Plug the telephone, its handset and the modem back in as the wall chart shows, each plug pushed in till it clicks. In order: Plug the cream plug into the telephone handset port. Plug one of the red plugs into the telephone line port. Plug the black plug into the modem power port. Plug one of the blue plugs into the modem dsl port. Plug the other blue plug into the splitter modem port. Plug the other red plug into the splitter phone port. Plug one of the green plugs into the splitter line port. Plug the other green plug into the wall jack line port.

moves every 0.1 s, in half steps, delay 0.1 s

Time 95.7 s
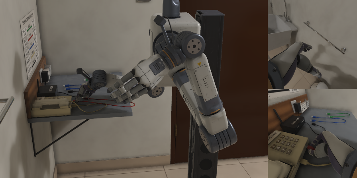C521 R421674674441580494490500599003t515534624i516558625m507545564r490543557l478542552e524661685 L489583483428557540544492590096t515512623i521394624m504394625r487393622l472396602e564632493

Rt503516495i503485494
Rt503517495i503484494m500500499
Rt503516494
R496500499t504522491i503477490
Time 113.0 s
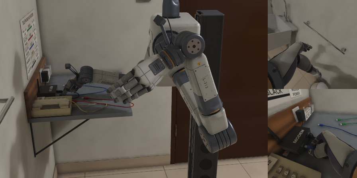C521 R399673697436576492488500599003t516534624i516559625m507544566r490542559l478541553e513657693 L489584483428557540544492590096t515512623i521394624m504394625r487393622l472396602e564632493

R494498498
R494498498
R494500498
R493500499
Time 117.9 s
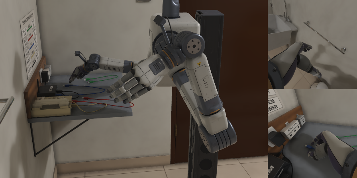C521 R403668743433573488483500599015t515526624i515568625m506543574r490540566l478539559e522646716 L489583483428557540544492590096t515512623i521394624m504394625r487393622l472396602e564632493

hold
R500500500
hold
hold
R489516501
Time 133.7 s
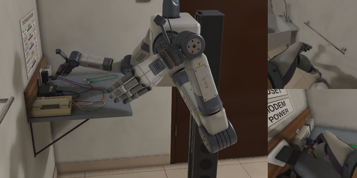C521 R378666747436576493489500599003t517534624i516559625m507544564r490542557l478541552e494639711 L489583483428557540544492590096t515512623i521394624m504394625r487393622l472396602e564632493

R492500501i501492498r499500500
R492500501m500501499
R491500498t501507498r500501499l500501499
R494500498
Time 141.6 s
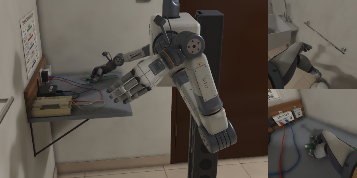C521 R432676761444573461443500582004t515534624i516560625m506544567r490541559l479541554e549615740 L489584483428557540543492590096t515512623i521394624m504394625r487393622l472396602e564632493

R418464509500530500500t501504499
R395478513500534500500
R387486512500534500500t501504499i501496499m500501499r499501499
R386486510500532500500t501505499i501494499m500501498l500500499e370548458
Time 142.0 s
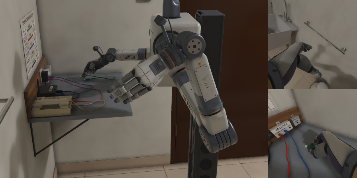C521 R419667763438573472459500591003t516535624i516561625m506544567r490541559l479541554e539629733 L489584483428557540544492590096t515512623i521394624m504394625r487393622l472396602e564632493

R390486509502532501500t500506498i501493498m500501498r500501498l500500498e367532455
R393488509502532501500t500507498i501492498m500500498r500501498
R397494507501530498500t500508497i501491497m500500498r500501498l500501499
R409502502501520498500t501508497l500501499
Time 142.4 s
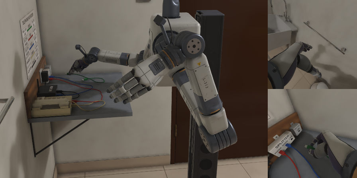C521 R396664766433573486480500598003t516535624i516560625m506545564r490542557l478541552e513636724 L489584483428557540543492590096t515512623i521394624m504394625r487393622l472396602e564632493

R422508496t501509497i501491497
R439512495
R451512495
R474510496
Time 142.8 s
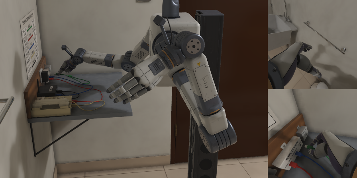C521 R379665766432573492489500599002t516535623i516559625m507545563r490543556l478542551e493634716 L489584483428557540543492590096t515512623i521394624m504394625r487393622l472396602e564632493

Rt501507498i501493498
Rt501504499i501496499
Rt501503500i501497499m500500501r500500501l501499501
Ri500497499m500500502r500499502l501499502
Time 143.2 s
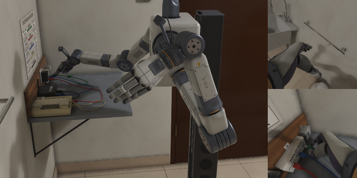C521 R376666765432573492489500599003t516535623i516560625m507545563r490543556l478542551e489633714 L489584483428557540544492590096t515512623i521394624m504394625r487393622l472396602e564632493

R497502500t500506499i500495499
R493502502
R492500501t500506498i501493498r500501499l500500499
R492498501i501492497m500500499
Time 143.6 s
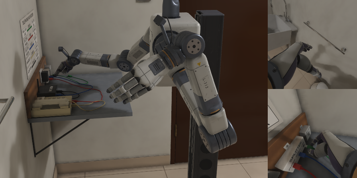C521 R376666765432573492489500599003t516535624i516560625m507544565r490542558l479541553e489632714 L489584483428557540544492590096t515512623i521394624m504394625r487393622l472396602e564632493

R494500500t501506498
R494500500t501507498i501493498
R494500498
R494500498
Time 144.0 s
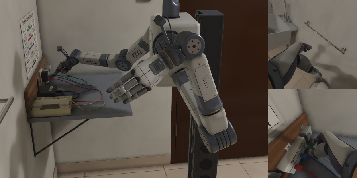C521 R374666765432573492489500599003t516534624i516559625m507545564r490543557l478541552e487631713 L489584483428557540544492590096t515512623i521394624m504394625r487393622l472396602e564632493

R494500498
R494500498
R493500496
R491502498t501509498i501492498r500500499
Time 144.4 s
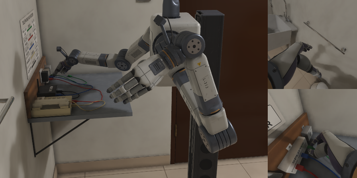C521 R373666765432573492489500599003t516534624i516559625m507544564r490543557l478541552e486631713 L489584483428557540544492590096t515512623i521394624m504394625r487393622l472396602e564632493

R491502498t502511497i502490497l500501499
Rt502512496i502488496m500501499
Rt503513496i502486495
Rt503514495i503484494
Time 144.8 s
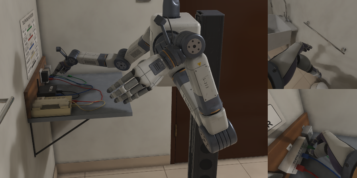C521 R373666765432573493489500599002t515536624i516560625m507545564r490543556l478542551e485630712 L489583483428557540544492590096t515512623i521394624m504394625r487393622l472396602e564632493

Rt503515495
R494500498t503518493i503481492
R491500495500502500500t504522491i504477490
R488500492500504500500t504523491
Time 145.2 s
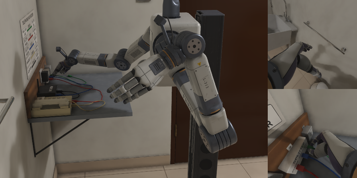C521 R373666765432573493489500599002t515536624i516559625m507545563r490543556l478542551e485630712 L489583483428557540544492590096t515512623i521394624m504394625r487393622l472396602e564632493

R485502493499506502500
R482502493499506502500i505477490
R481502492
R478502489
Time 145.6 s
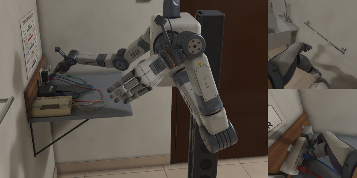C521 R372666765432573495493500600001t514536624i516559625m507545563r490543556l478542551e483630711 L490583483428557540544492590096t515512623i521394624m504394625r487393622l472396602e564632493

R479504490
R479506490
R485506490500500500500
hold
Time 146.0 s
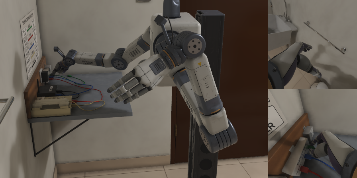C521 R370666765432573496494500600001t514537623i516560625m507545563r490543556l478542551e481629710 L490583483428557540544492590096t515512623i521394624m504394625r487393622l472396602e564632493

Rt507522491
hold
hold
R494504498499494502500
R500502503499492502500
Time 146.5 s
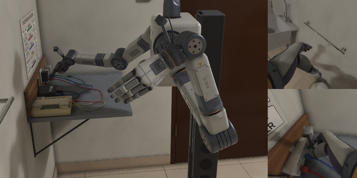C521 R370666765432574496494500600000t514537623i515560625m507545563r490543556l478542551e482629710 L490583483428557540544492590096t515512623i521394624m504394625r487393622l472396602e564632493

R503502503
R504502501500496500500t505517494i504481493
R503502500t501506498i501494498
Rt499499500i500501500
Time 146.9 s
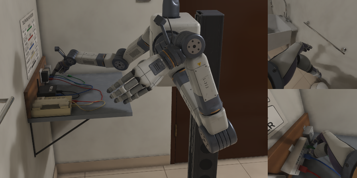C521 R371666765432573493491500600001t516537624i516560625m507545563r490543556l478542551e483630711 L489584483428557540543492590096t515512623i521394624m504394625r487393622l472396602e564632493

Rt498497500i498503500
Rt499497500i499503500
hold
Rt500497500m500500502r500499501l500499501
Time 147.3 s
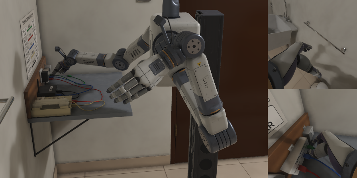C521 R371666765432573493490500600006t515534624i515563625m507545563r490543556l478542551e484630712 L489584483428557540543492590096t515512623i521394624m504394625r487393622l472396602e564632493

Rt500497500m500501504r500499504l500500503
R503494500t500494500i500503500m500499505l500499504
R514472502i500503500m500498507r500499507l501497504
R526444504l501498504e535506527
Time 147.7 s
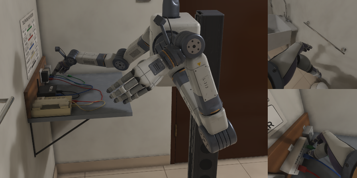C521 R372666765432573493490500600011t515530624i515565625m507545567r490542560l478541554e484630712 L489584483428557540544492590096t515512623i521394624m504394625r487393622l472396602e564632493

R531418503500502500500m499499505r500499504l501499504e538500535
R534400503m499500502e534494534
R534394500500502500500m500500502r500500501e527490531
R537392500l500500501e522484529
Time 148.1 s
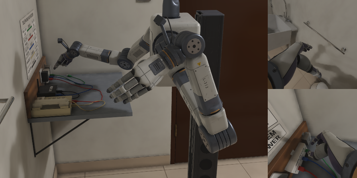C521 R377651766432573494491500600014t515527624i515568625m506543573r490540565l479539559e491630718 L489583483428557540544492590096t515512623i521394624m504394625r487393622l472396602e564632493

R537394500500502500500e518480528
R537396503e514478527
R533408502498502499500e509478523
R526426501
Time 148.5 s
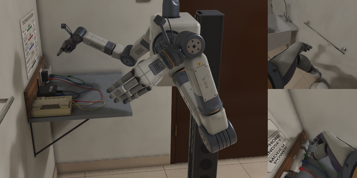C521 R385630766432573495493500600014t515527624i515568625m507543574r490540566l479539559e495627723 L489584483428557540543492590096t515512623i521394624m504394625r487393622l472396602e564632493

R514458499
R504484501500500500500
hold
R499500502
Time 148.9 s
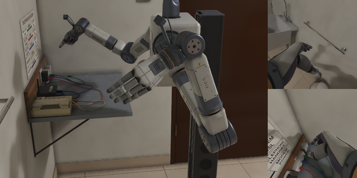C521 R389620765432573495494500600014t515527624i515568625m507543574r490540566l479539560e495624726 L489584483428557540543492590096t515512623i521394624m504394625r487393622l472396602e564632493

hold
R503500503 B500500501
R508500509500502500500 B500500503
R517500517 B500500507
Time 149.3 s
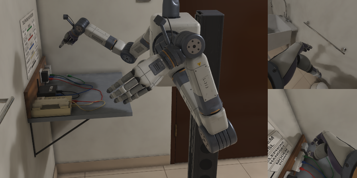C521 R389620766432573495494500600014t515527624i515568625m507543574r490540566l479539560e495624726 L489584483428557540543492590096t515512623i521394624m504394625r487393622l472396602e564632493

R525502524500504500500 B500500510
R532500530500506500500 B500500514
R537500537500508500500 B500500517
R543500542500508500500 B500500519
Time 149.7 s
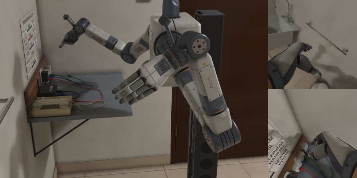C521 R389620766432573496494500600014t515527624i515568625m507543574r490540566l479539560e495624726 L493584481427557537540492591096t515512623i521394624m504394625r487393622l472396602e567632493

R548500546500508500500 B500500521
R552500550500508500500 B500500522
R554500551500510500500e541498522 B500500523
R552500550500510500500 B500500523
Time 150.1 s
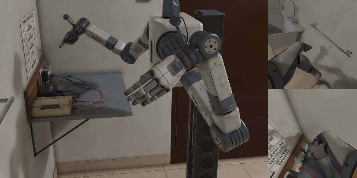C521 R389620766432573495493500600014t515527624i515568625m507543574r490540566l479539560e495625726 L501584478425557533535492593096t515512623i521394624m504394625r487393622l472396602e574632495

R551500548500510500500 B500500523
R549500547500508500500 B500500522
R545500543500508500500 B500500520
R539500541500508500500 B500500517
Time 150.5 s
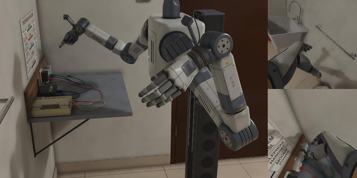C521 R389620766432573495493500600014t515527624i515568625m507543574r490540566l479539560e495625726 L510584475423557528529492595096t515512623i521394624m504394625r487393622l472396602e581632496

R532500533500506500500 B500500515
R525500526500504500500 B500500512
R518500518501504498500 B500500509
R509500511
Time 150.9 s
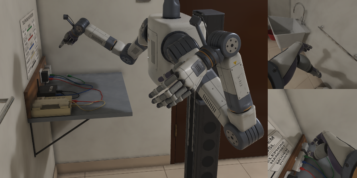C521 R388620766432573495493500600014t515527624i515568625m507543574r490540566l479539560e494626725 L515584473422557525525492597096t515512623i521394624m504394625r487393622l472396602e586632498

R505500504
hold
hold
hold
R500504500 L500504500
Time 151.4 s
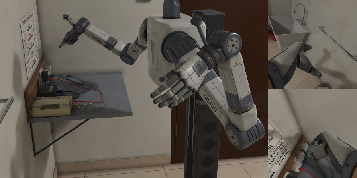C521 R389620766432573496494500600014t515527624i515568625m507543574r490540566l479539560e494626725 L516584473422557525524492597096t515512623i521394624m504394625r487393622l472396602e587632498

R500516500e500516500 L500516500e500516500
R500532500e500534500 L500532500e500534500
R500548500e500546500 L500548500e500548503
R500554500e503550497 L500554500e501554508
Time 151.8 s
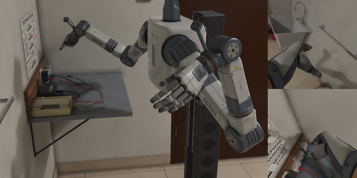C521 R389625766432573496494500600014t515527624i515568625m507543574r490540566l479539560e494629725 L516588473422557524524492597096t515512623i521394624m504394625r487393622l472396602e587635498

R500554500e503548497 L500554500e501552508
R500546500e500544500 L500546500e499546502
R500538500e499540502 L500538500e500540494
R500528500e496536505 L500528500e499530486
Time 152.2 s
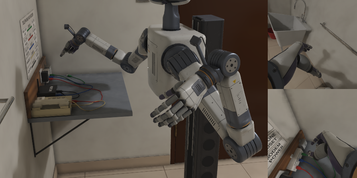C521 R389635766432573496494500600014t515527624i515568625m507543574r490540566l479539560e494639725 L516598473422557524524492597096t515512623i521394624m504394625r487393622l472396602e587646500

hold
hold
hold
hold
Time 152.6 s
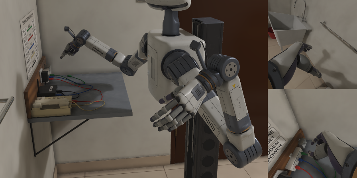C521 R389637766432573496494500600014t515527624i515568625m507543574r490540566l479539560e494643725 L516601473422557525524492597096t515512623i521394624m504394625r487393622l472396602e587649498

hold
R504518511500510500500
R510536522500518500500
R514552530500526500500
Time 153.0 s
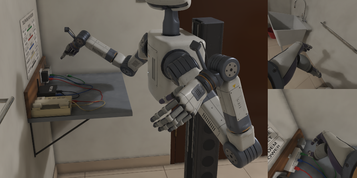C521 R389639767432573499498500600014t515527624i515568625m507543574r490540566l479539560e494643725 L516601473422557525524492597096t515512623i521394624m504394625r487393622l472396602e587649498

R516558537500532500500
R516564540500534500500
R517564541500536500500
R516562540500536500500e490512484
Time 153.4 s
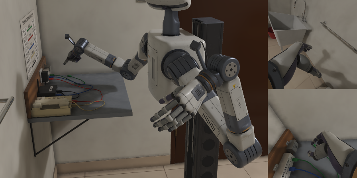C521 R392651775433573513519500598014t515527624i515568625m507543574r490540566l479539560e493648721 L516601473422557525524492597096t515512623i521394624m504394625r487393622l472396602e587649498

R517562538500536500500
R516558537500532500500
R512552532500528500500
R509542526501522498500
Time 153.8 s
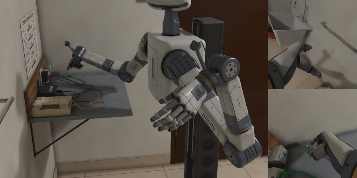C521 R396663784438573528541501591014t515527624i515568625m507543574r490540566l479539560e491650718 L516601473422557525524492597096t515512623i521394624m504394625r487393622l472396602e587649498

R509528518501516498500
R505514510500510500500
hold
R500502500
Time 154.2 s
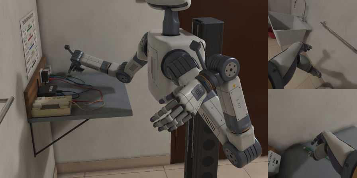C521 R397668787441573534550500586014t515527624i515568625m507543574r490540566l479539560e488650716 L516601473422557524524492597096t515512623i521394624m504394625r487393622l472396602e587649498

hold
hold
hold
R495516506
R488532514
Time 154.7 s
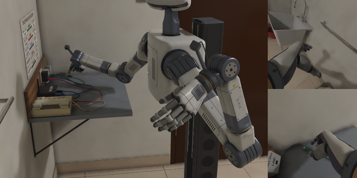C521 R397668787441573534550500586014t515527624i515568625m507543574r490540566l479539560e487650716 L516601473422557524524492597096t515512623i521394624m504394625r487393622l472396602e587649498

R486538514
R485532511502502501500t501499501
R488524508t501503500i501495499l500500499
R488520508500500500500t500502500i500498500l501500500
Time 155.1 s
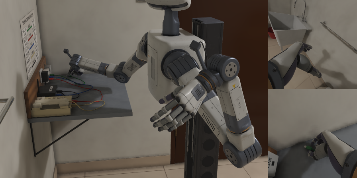C521 R394675790441573535551500586015t515526624i515567625m507543574r490540566l479539559e484650715 L516601473422557525524492597096t515512623i521394624m504394625r487393622l472396602e587649498

Rt500504499i500496499
R497504503t500499500i499501500l500500501
Rt499499500
Rt499502501i500498501
hold
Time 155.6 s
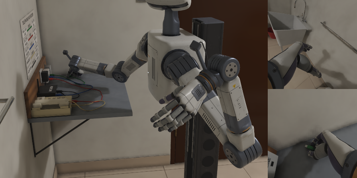C521 R393677791441573534551500586011t516528624i515565625m507543574r490540566l479539560e482649714 L516601473422557525524492597096t515512623i521394624m504394625r487393622l472396602e587649498

Rt499504500i500496500
Rt499506500i500494500
Rt499506500i500494500
Rt499505500i501494500
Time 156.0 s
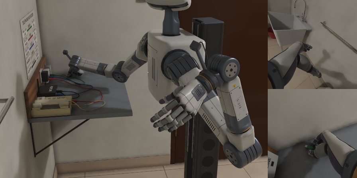C521 R393677791441573534551500586005t516532625i515560626m507543574r490540566l479539560e482649714 L516601473422557525524492597096t515512623i521394624m504394625r487393622l472396602e587649498

Rt499503499i500496499
Rt499508497i501492497m500500499r500500499l500500498
Rt500512495i502489495m500500497r500500497l501500497
Rt500513496i502489496
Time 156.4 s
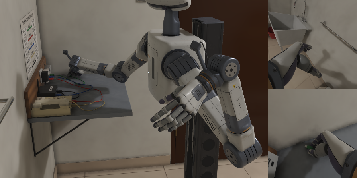C521 R393677791441573534551500586003t516533625i516558626m507543573r490540565l478539559e482649714 L516601473422557525524492597096t515512623i521394624m504394625r487393622l472396602e587649498

Ri502489496m500500497r500500497l501501497
Rm500500497r500500497
Rm500500497l500500498
Rm500500497r500500497l500500498
hold
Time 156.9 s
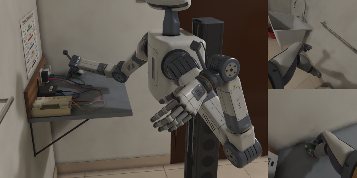C521 R393677791441573534551500586002t516534624i516558625m507544568r491540561l479540555e482649714 L516601473422557525524492597096t515512623i521394624m504394625r487393622l472396602e587649498

R500498500m500500497r500501497l500501498
R497476500500494500500
R494452500500486500500t500510497i502490497m500500497r499501498l500501498
R491448498500476500500t501507498i501493498m500501498r499501499
R485464493500470500500t501506499i501494499m500501500l500501500e526492525
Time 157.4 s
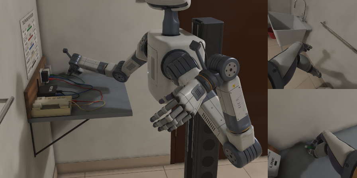C521 R392671791439573531545500589002t515534624i516558626m507544564r490541557l478541552e484648716 L516601473422557524524492597096t515512623i521394624m504394625r487393622l472396602e587649498

R478480489500464500500t501506498r500501501l500500501
R474488488502464501500m500500502r500500502
R474492488502464501500t501507498i501492497
R474492488500464500500t501505499i500493498
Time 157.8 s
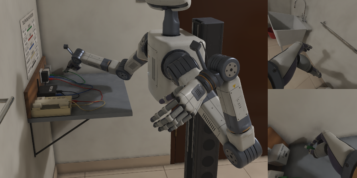C521 R388667788434573518526500597003t516534624i516559626m507545565r490542558l478541552e488647719 L516601473422557525524492597096t515512623i521394624m504394625r487393622l472396602e587649498

R474492488498462499500t501506499l501500501
R471492488500464500500t501508498i501492497
R471494488500468500500t501509498i501491497m500500499r500501499l501500500
R469496490500474500500t501508498i501492498l500500499
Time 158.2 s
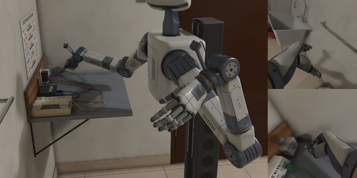C521 R383666785432573500500500600003t516534625i516558626m507544566r490542559l479541553e489644722 L516601473422557525524492597096t515512623i521394624m504394625r487393622l472396602e587649498

R467500493500484500500t501507498i501494498
R464502496t501506498
R474504496m500500501r500499501l500500501
hold
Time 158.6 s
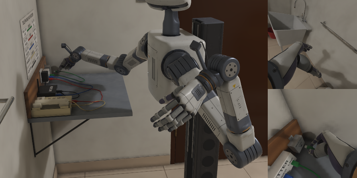C521 R376666783433573492488500599003t516534625i516559626m507544565r490543558l478541552e484640722 L516601473422557525524492597096t515512623i521394624m504394625r487393622l472396602e587649498

hold
hold
hold
hold
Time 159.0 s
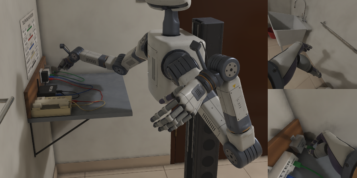C521 R375666783433573492488500599003t516534624i516559626m507544566r490542559l478541553e483640722 L516601473422557524524492597096t515512623i521394624m504394625r487393622l472396602e587649498

R494500500t501508498i501492498
R492500501m500500499r500501499l501500499
R490498499i501491497
R490500499t501508498r500501498
R493500499
